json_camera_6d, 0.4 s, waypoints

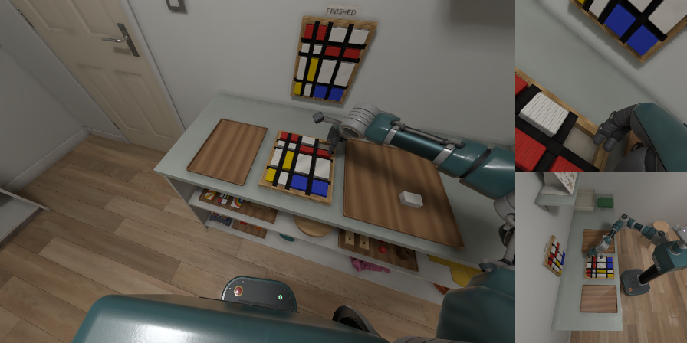R 281 -102 661, 0 58 82, 31 -78 55, 45, tips 15 16 124, 24 76 126, 6 77 125, -10 40 63, -22 40 57. Base. Camera 549, 0 -58 -81
{"arm": {"position": [0.281, -0.102, 0.661], "rotation": [-0.952, -0.249, 0.178, 0.306, -0.777, 0.551], "gripper": 0.045, "thumb": [0.015, 0.016, 0.124], "index": [0.024, 0.076, 0.126], "middle": [0.006, 0.077, 0.125], "ring": [-0.010, 0.040, 0.063], "little": [-0.022, 0.040, 0.057]}, "base": [0.000, 0.000, 0.000]}

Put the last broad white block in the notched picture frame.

{"arm": {"position": [0.392, -0.023, 0.606], "rotation": [-0.952, -0.248, 0.179, 0.305, -0.774, 0.554], "gripper": 0.045, "thumb": [0.015, 0.016, 0.124], "index": [0.024, 0.076, 0.126], "middle": [0.006, 0.077, 0.125], "ring": [-0.010, 0.040, 0.065], "little": [-0.022, 0.040, 0.060]}, "base": [0.000, 0.000, 0.000]}
